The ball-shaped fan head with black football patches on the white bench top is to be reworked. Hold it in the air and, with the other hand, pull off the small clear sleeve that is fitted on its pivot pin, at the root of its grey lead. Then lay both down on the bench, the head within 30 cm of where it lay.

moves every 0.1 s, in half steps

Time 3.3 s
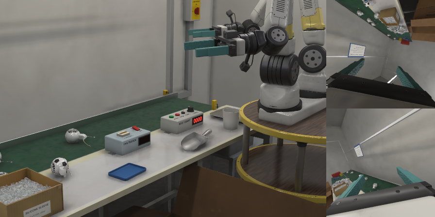C516 R528564791401507489489504599110e646490780 L518554611403507476524501403110e601488687

R502498500 L502498500
L494508506500500498500
L477522512499500492495
L456540521497498486500
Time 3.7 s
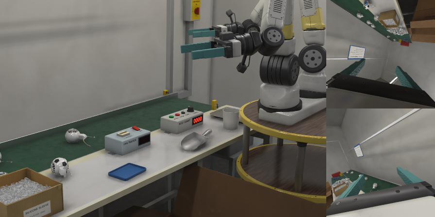C516 R528564791401507489489504599110e646490780 L514557613404511476524499403105e601488687

L442554528497498480497
L433562533498498478500
L429564535496496476497
L427566535496496476500
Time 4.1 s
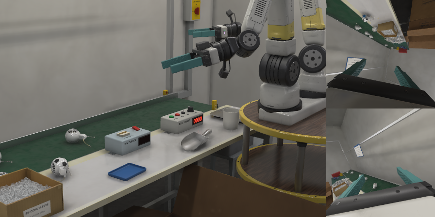C516 R528564791401507489489504599110e646490780 L499571620407526473525492404099e598488685

L427566535496496476497
L429566535496498476500
L429564537496498476497
L444550530497498480500
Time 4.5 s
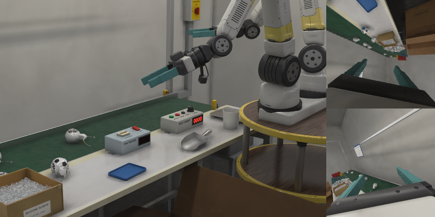C516 R528564791401507489489504599110e646490780 L484584627413540471525485404093e590490680

L471530518499498488500
L487514509500498494500
L490508505500500496500
L490508505498500496500
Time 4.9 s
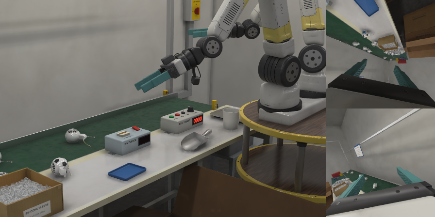C516 R528564791401507489489504599110e646490780 L479589630416546470525483405093e586492678

L490512505498500496500
L489512507500500496500
L489510507500500496500e479504509
L489510507500500496500e473504518
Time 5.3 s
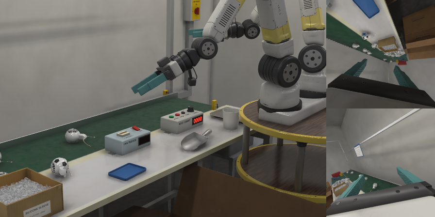C516 R528564791401507489489504599110e646490780 L476592631418548470525482405093e583492678

L487512509498500496500e468504524
L485512507498498494497e466504528
L479518511499498492500e457508535
L471524514499498490500e445514542
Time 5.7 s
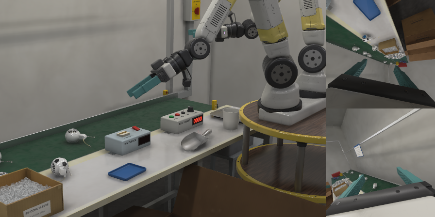C516 R528564791401507489489504599110e646490780 L471597634421553469524480405093e576494684

L467530518497498490500e441518546
L465532519497498488497e439522546
L452544525497498484500e426532557
L438556532495498480497e411548570
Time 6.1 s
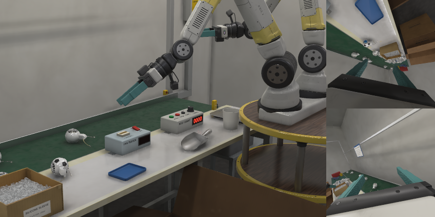C516 R528564791401507489489504599110e646490780 L461606639428560467523475406084e562499694

L429564535496498476500e407558569
L429564535496496476497e414562556
R504498498 L431566533496496476500e423564535
L432566531496498476497e431562507
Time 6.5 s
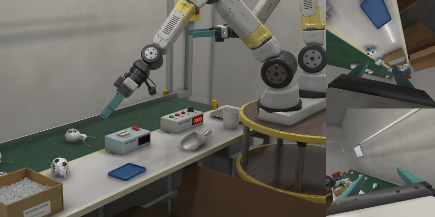C516 R528564791401507489489504599110e647490780 L445621647441572463519468407078e544511706

L432566531496498476500e437560477
L430564529496498476497
L428564525496496476500
L432566523496496476500
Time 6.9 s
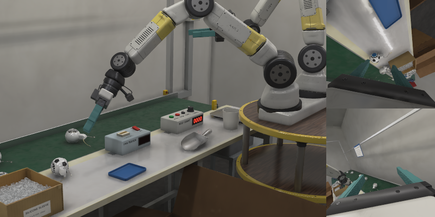C516 R528564790401507489489504599110e647490780 L429636653457580459515461409075e530526698

L439564516498498478500e438600463
L443558506497500480500e445604456
L454550493497500484500e454602465
L465542489497498488500e463594479
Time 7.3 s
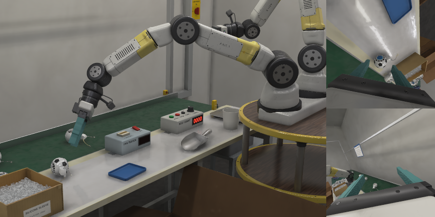C516 R528564790401507489489504599110e647490780 L418649654470585456509457410075e518548691

L476528492499498492500
L486518493498500494500
L494508496
hold
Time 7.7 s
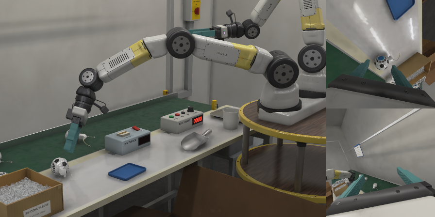C516 R528564790401507489489504599110e647490780 L414653652474586455508456411075e514560689

hold
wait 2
L502496500
L504494500
hold
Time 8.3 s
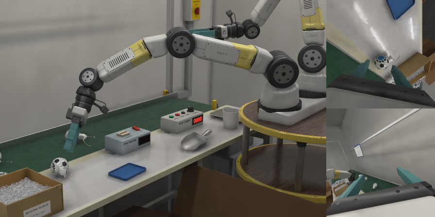C516 R528564791401507489489504599110e647490780 L414652652473585456508456411075e514559689

hold
hold
L497508490
L490518477500498500500
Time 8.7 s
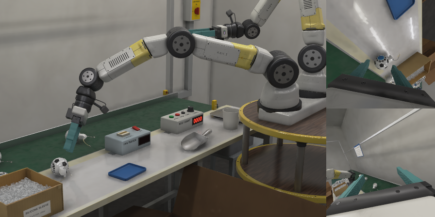C516 R528564791401507489489504599110e647490780 L414653652473585455508456411075e514560688

L486530473
L488534475
L490534477e494560477
L491530483
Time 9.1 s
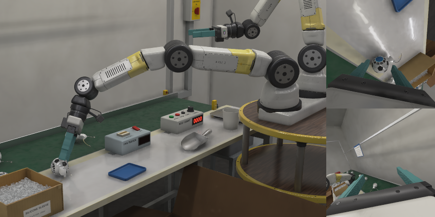C516 R528564791401507489489504599110e647490780 L411660646474586455509456411075e512573684

L495522486
L499514492
L500506494
hold
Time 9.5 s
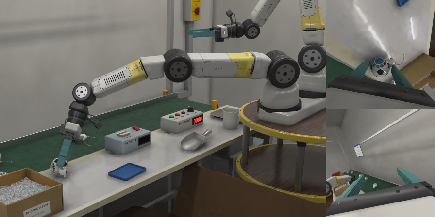C516 R528564791401507489489504599110e647490780 L409664644474586455509456411075e511580683

hold
L504496502500500502460
L504496500500500502460
L504496500500500500460
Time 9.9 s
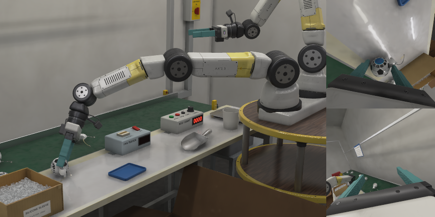C516 R528564791401507489489504599110e647490780 L409665644473585455509456411075e511579683

hold
L504498500
hold
hold
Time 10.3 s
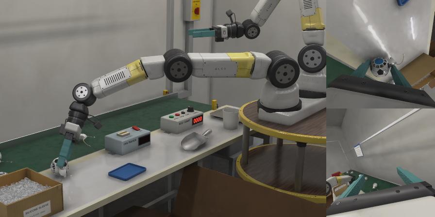C516 R528564791401507489489504599110e647490780 L409665644473585455509456411063e511580683

L504498500500500500460
L504498500500500500490
L504498500502500500490
L504498500502500500490
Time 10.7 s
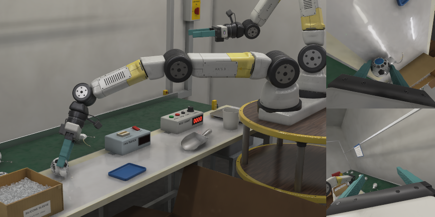C516 R528564791401507489489504599110e647490780 L409665644474586456509456411062e511580683

L504498502500500500500
hold
hold
hold
hold
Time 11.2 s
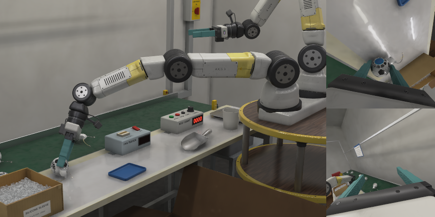C516 R528564791401507489489504599110e647490780 L409665644474586455509456411062e511580683

L504488500498508500500
L506478502496516500500
L508466503492524501500
L510460505490530499500
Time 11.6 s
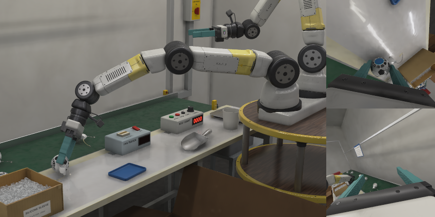C516 R528564790401507489489504599110e647490780 L410661644469584456499453412062e512570682

L512454505490532499500
R502500498500500500497 L512456507490534499500
R497504488506494500500 L515460509488534499500
R490510475512488503491 L519466509488534499500
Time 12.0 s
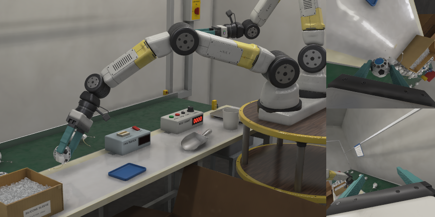C516 R527565789401507488488502599110e646490780 L412652646458580458477446419062e517553682

R483518461518484503500 L521470512488534499500
R478524450524478502484 L525474514488534499500
R474524446526476502500 L527478516488534499500
R474526444526476502494 L529480514490534497500e519458521
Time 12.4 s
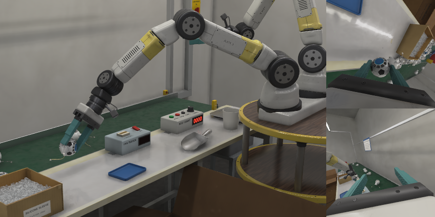C516 R522570780404509474473486595094e637492782 L417647648448577463457439433062e522541684

R474528442526476504500 L531482516490534497500e516462531
R476528444526474504493 L533486518488534499500e511470549
R478526448526476502500 L533490518488532499500
R478524450524478502494 L533490516490530497500
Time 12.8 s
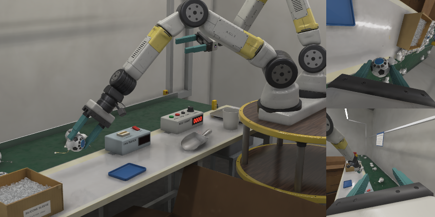C516 R516575769409513461458469586081e627495782 L422645652441575470443435449062e524534696

R478524448524478502500 L535488517490532499500
R476526446526476502493 L535486515488532499500
R476526444526474504500 L533482516488534501500
R476528444526474504494 L537488515488534499500
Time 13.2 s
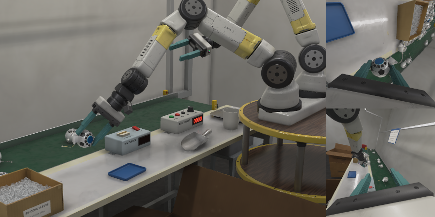C516 R509582756418522447444452567068e619498781 L430642656435574481432432473062e525535713

R476530446526476502500 L537490519488534499500
R476528446528476502494 L539490521488534499500
R476528446526476502500 L539492519488534499500
R476528446526476502493 L539492521490536499500
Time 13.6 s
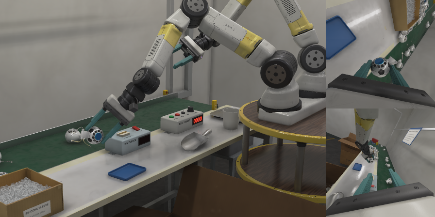C516 R504588745427531439435441547056e611501779 L437641659432573490428431494062e527533717

R476528448526476504500 L541494521490536499500
R478530448528476504495 L543494521490534499500
R478530448528476502500e458522467 L541494521488534499500
R476528448526476502494 L541494521488534499500
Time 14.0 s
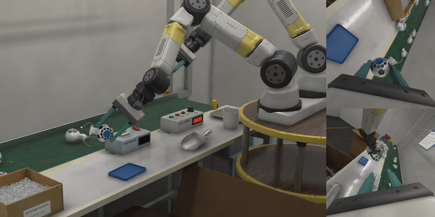C516 R497595732440544433429432518044e603505773 L446640664431573503430432522062e528531717

R476530448526476502500 L541494521488534497500
R478530450528476502494 L543494521490536497500
R478530450528476504500 L543494521490536499500
R476530450526474504495 L543494519490534499500
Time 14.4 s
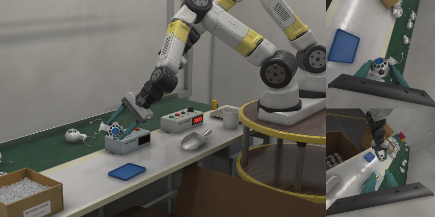C516 R492601723451556433429430494032e595510765 L454639668434574513437436543062e529529716

R475530452526474502500 L543494521488534499500
R475530452526476502496 L543494521488536499500e502498502
R478530450526476504500 L543494521490536497500
R477530452526476504500 L543496521490534497500
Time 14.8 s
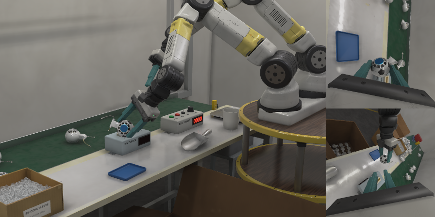C516 R485610710464570438435434464023e586518754 L464638673440576525453441566062e531527716

R484520467520484503500 L531496512492524499500e509486487
R495508488 L516498505e514474469
R502498500 Le517470455
Le519470453
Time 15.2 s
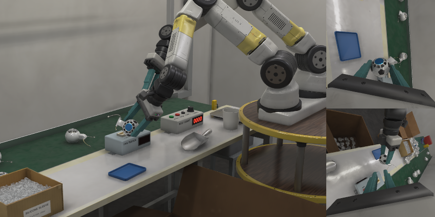C516 R482613706467574442438437453023e584521749 L468638675443577529460444572062e534522710

R502500496502498500497 L504496502498502500500e519474457
R491514481512490501500 L519494509494514500500e516480473
R483528463520480501500 L535494515492528499500
R481532455524476502500 L541494517490532499500
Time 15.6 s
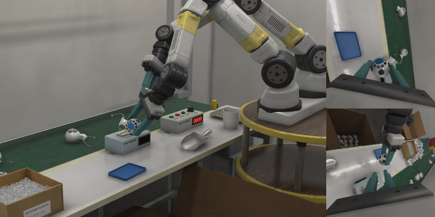C516 R480616702472579445442441444023e580526744 L471637677446578531468447578062e538517704

R481530463524478504500 L541494517490532499500
R484526469520482503500 L537496517492528497500
R490522475516486503500 L529496514492522497500
R493514481510490503500 L521496510494518500500
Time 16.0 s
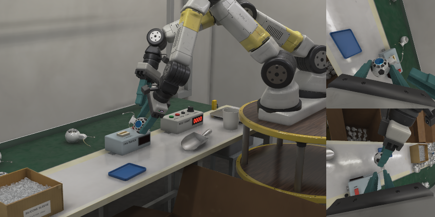C516 R476622696478586454452449429020e575537735 L478637679454581536483452586062e540514704

R497508488506494502500 L518496507496512500500
R498504494504498500500 L512498503498506500500
hold
L502498500
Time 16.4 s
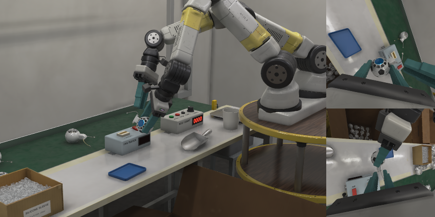C516 R475624693479588457455452425020e574540733 L481637681457582537490454588062e541514704

hold
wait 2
R504496500
R506494500
hold
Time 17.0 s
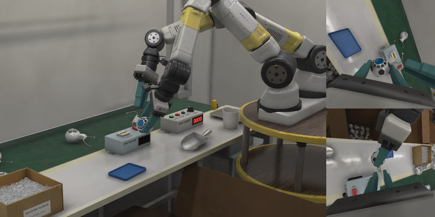C516 R475623693479588457455452425020e574539733 L480637681457582537490454588062e541514704

hold
hold
R500508498
R498516496
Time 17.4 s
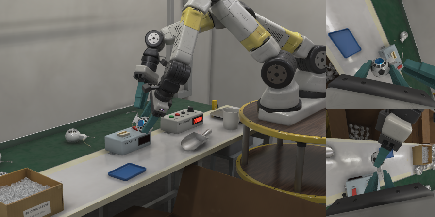C516 R475624693479588457455452425020e574540733 L480637681457582537490454588062e541514704

R496520494
R495520492
R497520492500498500500
R498516494
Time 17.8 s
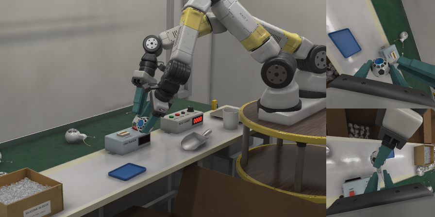C516 R474629691480588457455452424020e572544732 L480637681457582537490454588062e541514704

R498512496500500500500
R498508498
hold
hold
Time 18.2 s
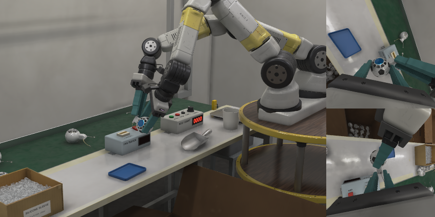C516 R473631691480588457455453424020e571547732 L480637681457582537490454588062e541514704

R504498500500500500480
hold
hold
hold
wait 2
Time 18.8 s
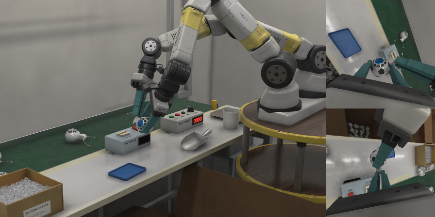C516 R473631691480588457455452424008e571547732 L481637681457582537490454588062e541514704

hold
hold
R508492503
R512486503
R514478503
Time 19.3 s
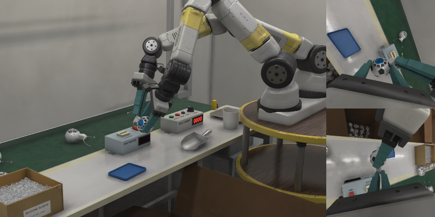C516 R473630691479588457455452425008e572545732 L481636681457581539491454588062e541514703

R518472505
R520470505
R518470505
R512480505
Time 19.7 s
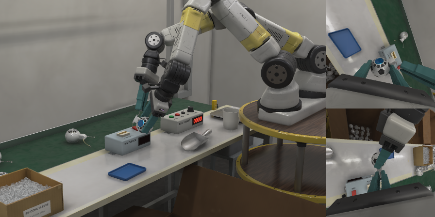C516 R476625692480588457455452424008e574540733 L480637681457582537490454588062e541514704

R512486503
R508490501
R504494500
hold
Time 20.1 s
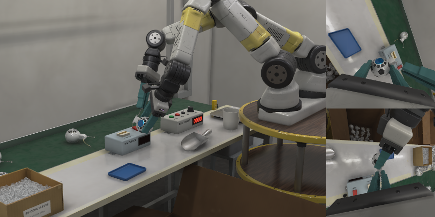C516 R477624692480588457455453424008e575538733 L480637681457582537490454588062e541514704

hold
R512498497499498490500
R520498495497494480500
R524492498499494482500
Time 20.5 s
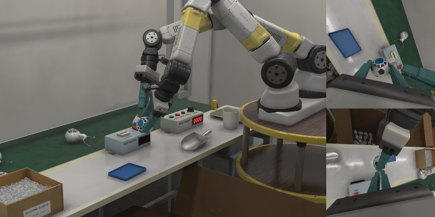C516 R479624692487589456453455424008e573542733 L480637681457582537490454588062e541514704

R526486502499496486500
R526480502
R522482502
R518482501
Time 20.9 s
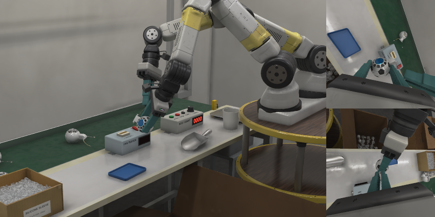C516 R483621692493589456452458423008e573541734 L481636681456581538491454588062e541514704

R518482501
R514484501
hold
hold
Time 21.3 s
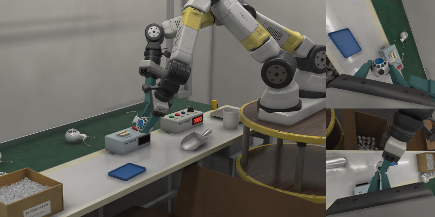C516 R485619692493589455452458423008e575538734 L480637681457582537490454588062e541514704

hold
R504510500500504498500 L488496495502494498500
R506522502500510496500 L471496490506488496500
R506536502502514496500 L453498485511482493500
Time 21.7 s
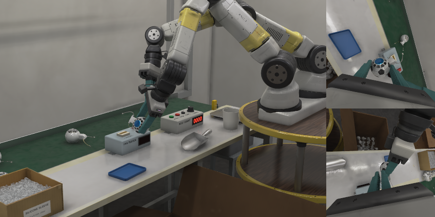C516 R485622692493589456447459426008e575538734 L476637679456582537483452586062e539515704

R506544502502518496500 L443496480513478491500e466536502
R510552501502522494500 L435496477513474489500
R510556503502524494500 L431496477513472489500
R510558503503526492500 L432496475515472489500
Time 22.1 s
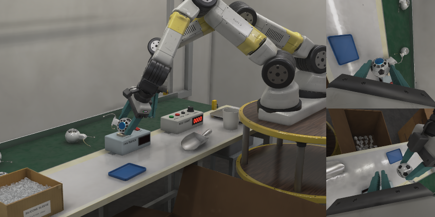C516 R486633692491590458436463433008e575539731 L463636675457582537465447577062e532523704

R508558503503526492500 L433500477515472489500e472534472
R508560503502524494500 L437506479515472489500e474534470
R510560503502524494500 L445512480513472489500
R508556505503524492500 L451520484513472489500e472542478
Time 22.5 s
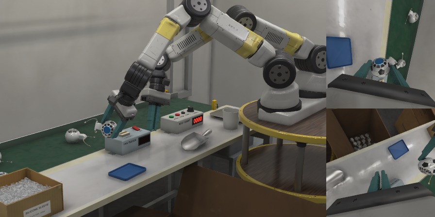C516 R488647693488592462421468448008e574543728 L447639670458583537443444560062e526531699

R508556505503524492500 L459528485515472489500e476540470
R508552501502524494500 L469538488515472489500e476544476
R508550501502522494500 L477546490513472489500
R506544502500518496500 L486552495513474491500
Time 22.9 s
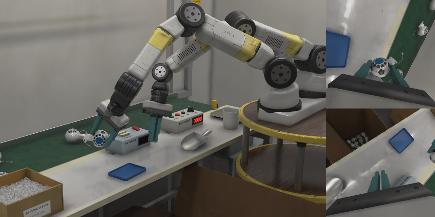C516 R488659693487593466411474462008e573549724 L440648668458583536427445540062e521539694

R506540504500516496500 L494556498511476491500e481540483
R506534502500516496500 L500550500511480493500e488530477
R504528500502514496500 L502544500509482493500e489528481
R504524500502510496500 L502536500506486494500
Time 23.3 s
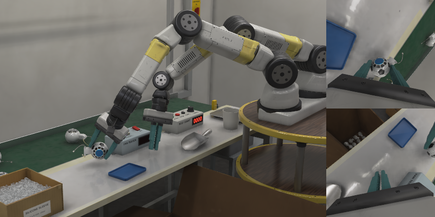C516 R489666694486594468407476471008e572553722 L440658668457583536419447526062e518546690

R502518500500508498500 L500530500504488496500
R502514502500506500500 L500522500504492496500
R504510502500504500500 L502514500504494496500e495516488
R504504500 L502506500
